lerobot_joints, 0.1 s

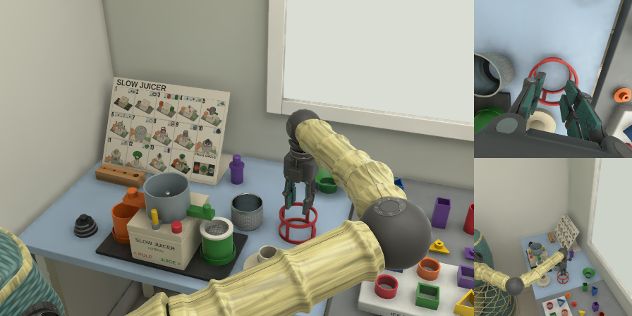R joints 114 54 63 92 -76 -83 -136, 792 -389 105, -1 0 -100, -18 -98 0, 38. Torso joints 504. Base. Camera -293 -594 926, 80 28 -53, 32 -95 -1
{"j1.pos": 114.2, "j2.pos": 54.3, "j3.pos": 62.6, "j4.pos": 92.4, "j5.pos": -76.3, "j6.pos": -82.8, "j7.pos": -135.9, "grip.pos": 34, "t1.pos": 504.5, "forward.pos": 0.0, "left.pos": 0.0, "turn_left.pos": 0.0}

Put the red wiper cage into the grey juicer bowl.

{"j1.pos": 114.0, "j2.pos": 54.3, "j3.pos": 62.3, "j4.pos": 92.6, "j5.pos": -76.4, "j6.pos": -82.3, "j7.pos": -135.7, "grip.pos": 34, "t1.pos": 504.4, "forward.pos": 0.0, "left.pos": 0.0, "turn_left.pos": 0.0}
